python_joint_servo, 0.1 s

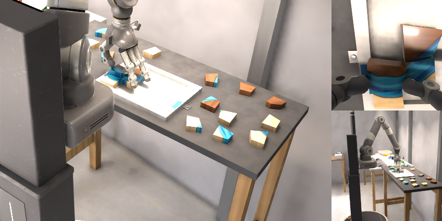R joints -31 26 -15 126 5 35 91, 457 130 49, -2 0 -100, -8 -100 0, 44, tips 0 -36 158, 30 105 172, 0 32 160, -30 94 176. Torso joints 771. Base. Camera -679 -729 926, 70 40 -59, 55 -83 9
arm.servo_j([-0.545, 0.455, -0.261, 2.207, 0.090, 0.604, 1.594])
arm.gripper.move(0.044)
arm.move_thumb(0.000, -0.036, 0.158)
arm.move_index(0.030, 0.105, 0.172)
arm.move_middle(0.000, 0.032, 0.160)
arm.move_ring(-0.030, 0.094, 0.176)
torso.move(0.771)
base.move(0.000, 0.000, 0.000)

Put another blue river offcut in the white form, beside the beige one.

arm.servo_j([-0.535, 0.466, -0.255, 2.212, 0.103, 0.584, 1.589])
arm.gripper.move(0.029)
arm.move_thumb(0.000, -0.030, 0.156)
arm.move_index(0.030, 0.108, 0.170)
arm.move_middle(0.000, 0.023, 0.156)
